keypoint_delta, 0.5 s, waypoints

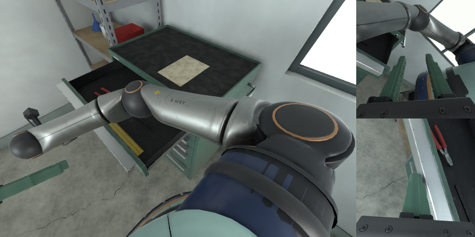R -371 470 341, -8 66 75, 83 -36 41, 0. L -225 278 97, 81 14 57, 45 -78 -44, 39. Camera 535, 0 79 61, 100 0 0

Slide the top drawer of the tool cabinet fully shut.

R583507644591501495595500477 L500500500
